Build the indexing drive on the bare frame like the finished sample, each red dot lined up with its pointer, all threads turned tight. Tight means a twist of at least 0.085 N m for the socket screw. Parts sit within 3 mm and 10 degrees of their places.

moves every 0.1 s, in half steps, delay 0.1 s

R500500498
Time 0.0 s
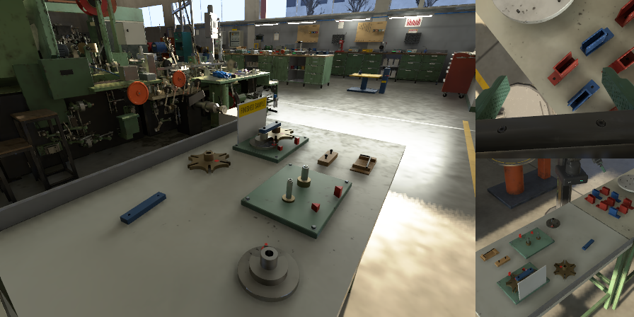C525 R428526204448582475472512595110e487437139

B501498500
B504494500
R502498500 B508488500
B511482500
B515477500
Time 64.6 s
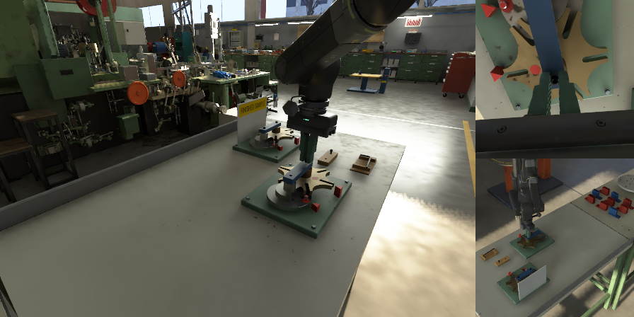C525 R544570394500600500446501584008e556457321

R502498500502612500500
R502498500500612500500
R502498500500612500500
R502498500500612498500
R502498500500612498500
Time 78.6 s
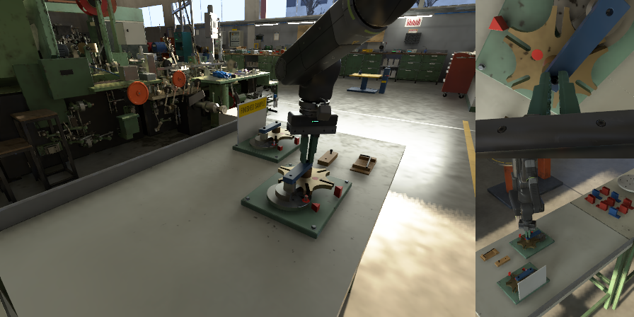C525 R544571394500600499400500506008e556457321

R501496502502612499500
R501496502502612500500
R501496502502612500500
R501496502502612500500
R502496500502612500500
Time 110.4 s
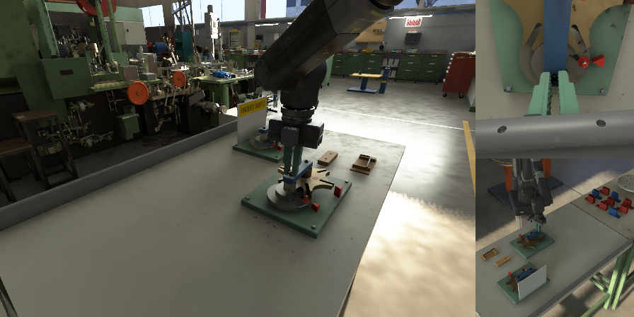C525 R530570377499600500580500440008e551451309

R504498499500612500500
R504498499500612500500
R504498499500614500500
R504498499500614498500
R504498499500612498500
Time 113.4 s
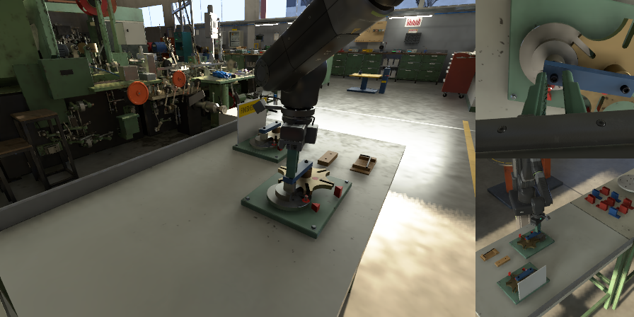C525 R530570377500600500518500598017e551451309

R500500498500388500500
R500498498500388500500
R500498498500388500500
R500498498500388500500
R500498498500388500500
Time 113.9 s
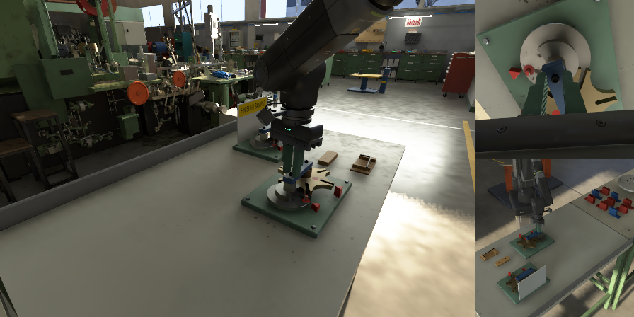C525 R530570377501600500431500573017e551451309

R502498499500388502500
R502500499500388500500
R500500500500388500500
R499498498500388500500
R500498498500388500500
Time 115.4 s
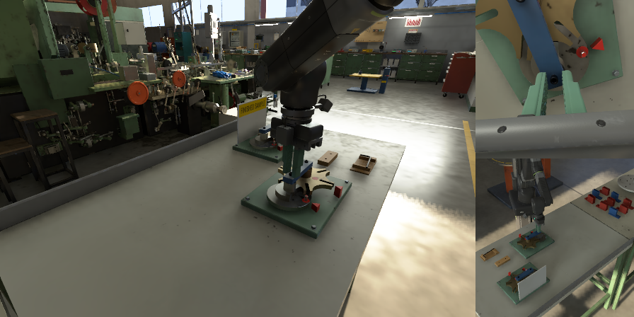C525 R530570377500600500575499434017e551451309

R500500498500388502500
R500498498500388502500
R500498500502396500500
R500498500502434500500
R500498498500476500500
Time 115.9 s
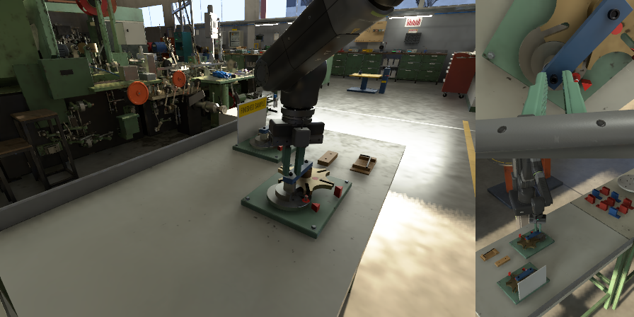C525 R530570377500600500598500520017e551451309

R502498499500496500500
R502500499500500500483
hold
R500498498
hold
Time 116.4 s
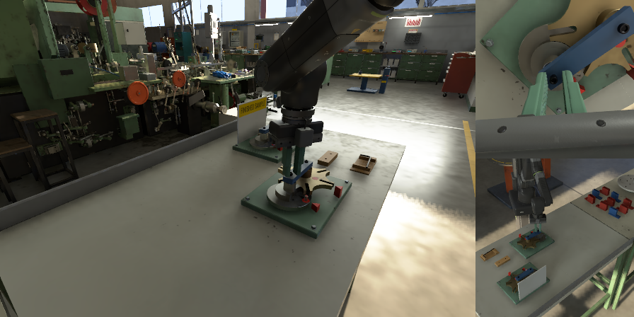C525 R530570377500600500595500531013e551451309

R502498499
hold
hold
hold
R502498499500546500500
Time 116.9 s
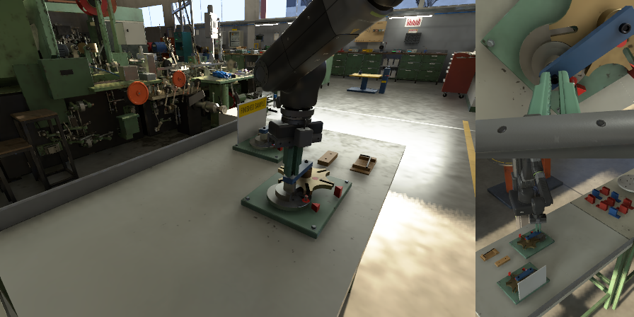C525 R530570377500600500595500531008e551451309

R502498499500592500500
R502498499500610500500
R502498499500612500500
R502498499500614500500
R502498499500614500500
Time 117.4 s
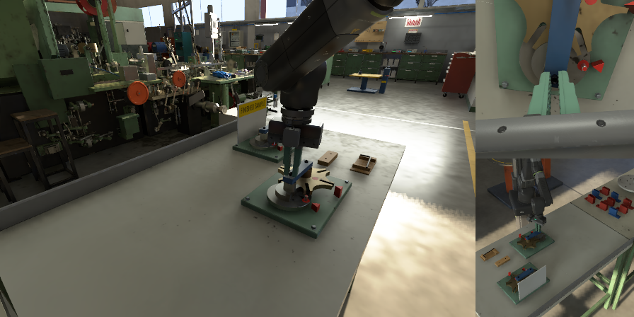C525 R530570377500600500586500449008e551451309

R502498499500612500500
R502498499500612500500
R502498499500612500500
R502498499500612498500
R502498499500612500500
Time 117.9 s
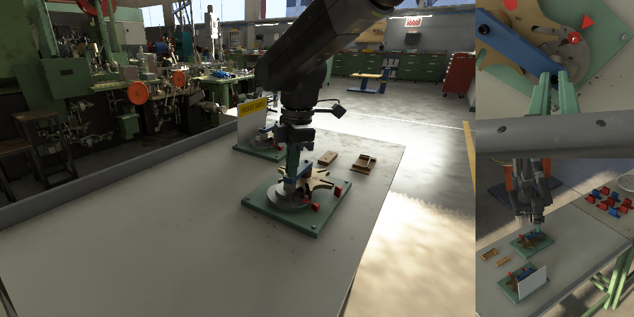C525 R530570377499600500498500400008e551451309

R502498499500612500500
R502498499500612500500
R502498499500612500500
R502498499500612500500
R502498499500612500500
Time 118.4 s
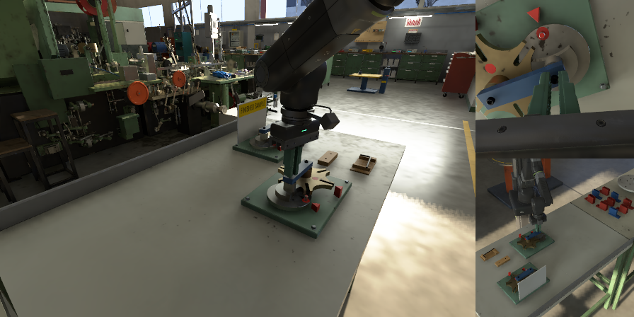C525 R530570377500600500408500460008e551451309

R502496499500612500500
R502496499500612500500
R502496499500612500500
R502496499500612500500
R502496499500612500500
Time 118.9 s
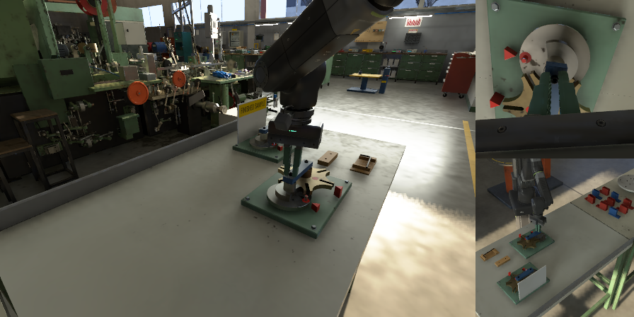C525 R530570377500600500414500551008e551451309

R502496499500612500500
R502496499500612500500
R502496499500612500500
R502496499500612500500
R502496499500612500500
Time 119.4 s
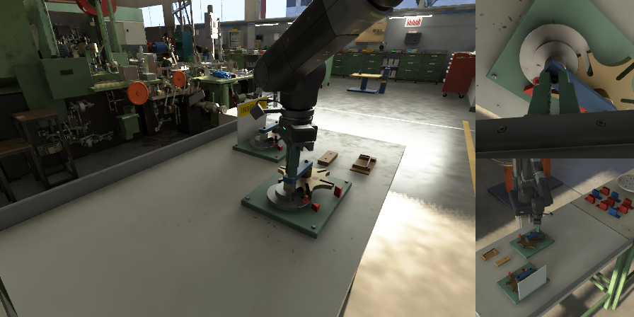C525 R530570377500600500501500600008e551451309

R502496499500612500500
R502496499500606500510
R502496499500566500508
R502498499500524500500
hold
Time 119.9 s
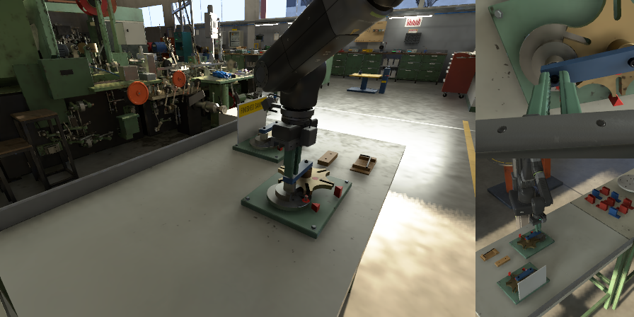C525 R530570377500600500573500568017e551451309

R500500498500492500500
R500500498500452500500
R500498498500412500500
R500498498500392500500
R500498498500388500500
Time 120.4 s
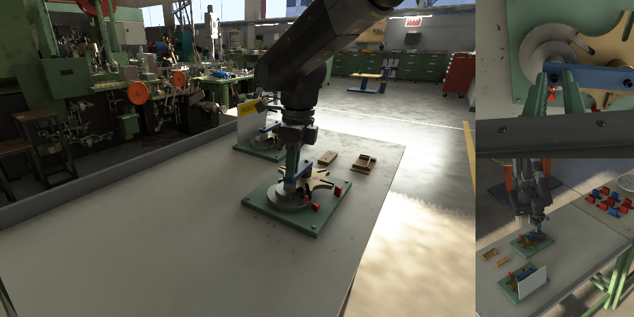C525 R530570377500600500528500596016e551451309

R500500498500388500500
R500500498500388500500
R500498498500388500500
R502498499500388500500
R502498499500388500500
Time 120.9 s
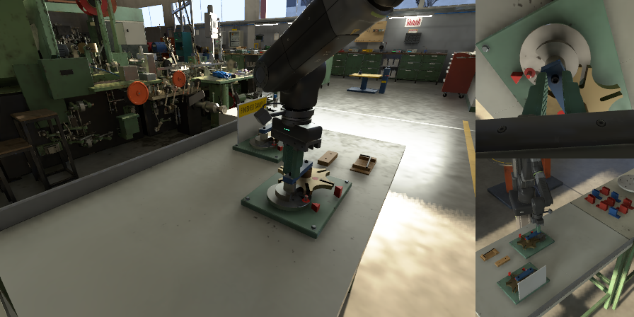C525 R530570377500600500439500579016e551451309

R500498498500388500500
R500498498500388500500
R500500498500388500500
R500500500500388500500
R500498498500388500500
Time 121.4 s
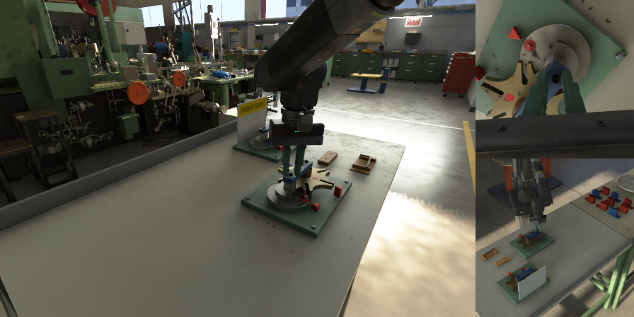C525 R530570377500600500403500477016e551451309

R502498499500388500500
R502498499500388500500
R500498498500388500500
R500498498500388500500
R500500498500388500500
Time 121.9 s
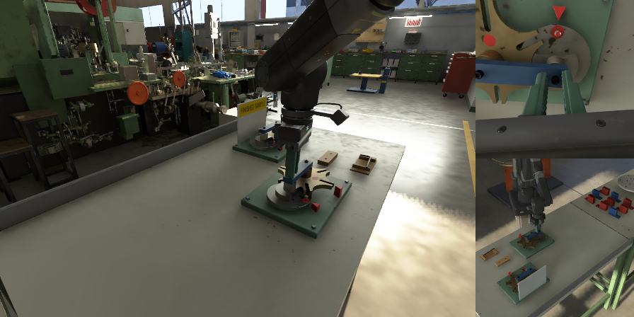C525 R530570377500600500471500404016e551451309

R500500498500388500500
R500498498500388500500
R500498498500388500500
R500498498502388500500
R500498498502388500500
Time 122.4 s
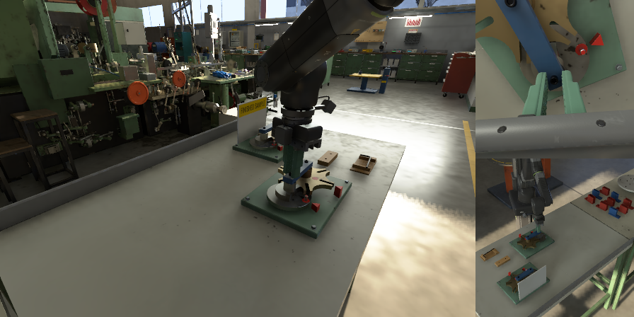C525 R530570377500600500560500420016e551451310

R502498499500388500500
R502500499500388500500
R500500500500388500500
R500498498500394500500
R500498498500434500500
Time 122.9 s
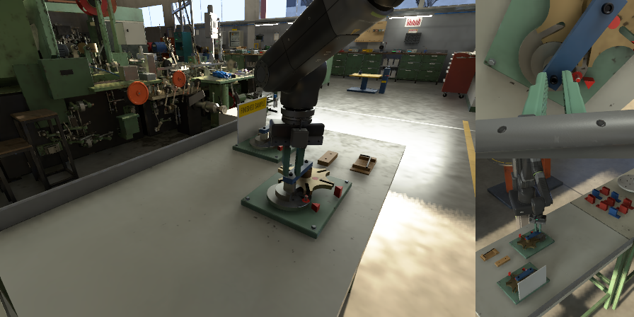C525 R530570377500600500599500511016e551451310

R500498498500476500500
hold
R500500498500500500483
hold
R502498499
hold
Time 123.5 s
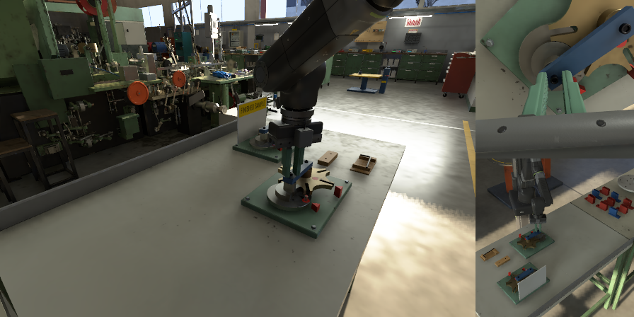C525 R530570377500600500595500531016e551452310

hold
hold
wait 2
R502498499500546500500
R502498499500594500500
R502498499500612500500
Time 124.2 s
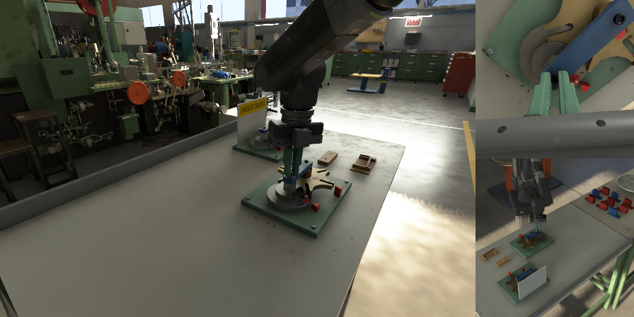C525 R530570377500600499600500508008e551451310

R502498499500612500500
R502498499500612500500
R502498499500612500500
R502498499500614500500
R502498499500614498500
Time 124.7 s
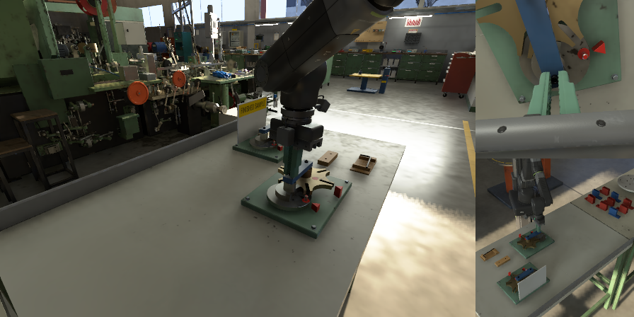C525 R530570377499600500548500412008e551451309

R502498499500612498500
R502498499500612500500
R502498499500612500500
R502498499500612500500
R502498499500612500500
